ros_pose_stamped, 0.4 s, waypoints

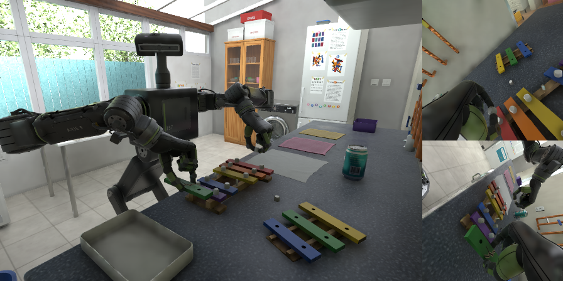R 445 -304 94, 45 0 -89, 1 100 1, 13, tips 15 27 124, 15 66 125, 6 45 63, -10 43 55, -22 42 51. L 489 -10 102, 7 -2 -100, -98 18 -7, 3, tips 18 -33 106, 18 -59 109, 7 -45 63, -10 -43 55, -22 -42 51. Base. Camera 813 -672 352, -60 75 -28, 79 62 0
right_pose: {position: {x: 0.4446, y: -0.3036, z: 0.0938}, orientation: {x: 0.007, y: 0.972, z: 0.001, w: 0.234}}
right_gripper: {position: 0.0133}
right_thumb: {thumb_x: 0.0153, thumb_y: 0.0273, thumb_z: 0.1238}
right_index: {index_x: 0.0148, index_y: 0.0665, index_z: 0.1247}
right_middle: {middle_x: 0.0065, middle_y: 0.0446, middle_z: 0.0628}
right_ring: {ring_x: -0.0101, ring_y: 0.0433, ring_z: 0.0555}
right_little: {little_x: -0.0219, little_y: 0.0421, little_z: 0.0506}
left_pose: {position: {x: 0.4891, y: -0.0099, z: 0.1020}, orientation: {x: -0.641, y: 0.767, z: -0.032, w: 0.021}}
left_gripper: {position: 0.0033}
left_thumb: {thumb_x: 0.0175, thumb_y: -0.0335, thumb_z: 0.1059}
left_index: {index_x: 0.0181, index_y: -0.0587, index_z: 0.1086}
left_middle: {middle_x: 0.0067, middle_y: -0.0447, middle_z: 0.0626}
left_ring: {ring_x: -0.0098, ring_y: -0.0430, ring_z: 0.0554}
left_little: {little_x: -0.0219, little_y: -0.0422, little_z: 0.0505}
base: {forward: 0.0000, left: 0.0000, turn_left: 0.000}

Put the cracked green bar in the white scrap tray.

right_pose: {position: {x: 0.4454, y: -0.4651, z: 0.0740}, orientation: {x: 0.005, y: 0.972, z: -0.004, w: 0.233}}
right_gripper: {position: 0.0004}
right_thumb: {thumb_x: 0.0171, thumb_y: 0.0463, thumb_z: 0.1181}
right_index: {index_x: 0.0182, index_y: 0.0481, index_z: 0.1191}
right_middle: {middle_x: 0.0065, middle_y: 0.0447, middle_z: 0.0629}
right_ring: {ring_x: -0.0104, ring_y: 0.0428, ring_z: 0.0557}
right_little: {little_x: -0.0214, little_y: 0.0416, little_z: 0.0509}
left_pose: {position: {x: 0.4890, y: -0.0101, z: 0.1022}, orientation: {x: -0.641, y: 0.767, z: -0.032, w: 0.021}}
left_gripper: {position: 0.0000}
left_thumb: {thumb_x: 0.0172, thumb_y: -0.0384, thumb_z: 0.1030}
left_index: {index_x: 0.0201, index_y: -0.0516, index_z: 0.1049}
left_middle: {middle_x: 0.0067, middle_y: -0.0448, middle_z: 0.0626}
left_ring: {ring_x: -0.0099, ring_y: -0.0432, ring_z: 0.0551}
left_little: {little_x: -0.0215, little_y: -0.0422, little_z: 0.0505}
base: {forward: -0.0001, left: -0.0001, turn_left: 0.000}
